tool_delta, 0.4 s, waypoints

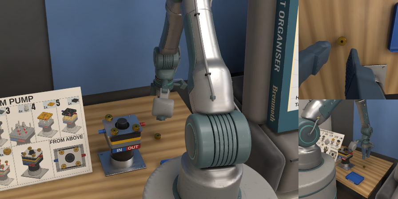R 89 963 1221, 0 100 -2, -3 -2 -100, 31. Base. Camera 1086, 3 59 81, 100 -5 0

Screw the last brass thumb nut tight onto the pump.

R499498578502501459500 B500500500
